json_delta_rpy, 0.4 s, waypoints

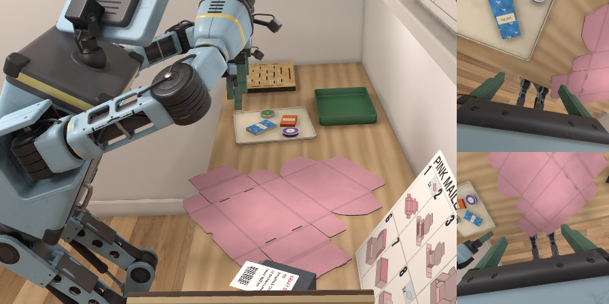R 499 12 321, 0 0 -100, 0 -100 0, 110. L 448 259 159, -5 -13 -99, 26 -96 11, 110. Base. Camera 576 -1160 764, -10 87 -48, 99 7 -8

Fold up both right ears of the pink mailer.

{"right": {"position": {"x": -0.1, "y": 0.0, "z": -0.1}, "rotation": {"roll": 0.1, "pitch": -0.1, "yaw": 0.0}}, "left": {"position": {"x": 8.5, "y": -35.6, "z": -0.3}, "rotation": {"roll": 7.7, "pitch": -2.8, "yaw": -0.3}}, "base": {"forward": 0.0, "left": -0.1, "turn_left": 0.0}}
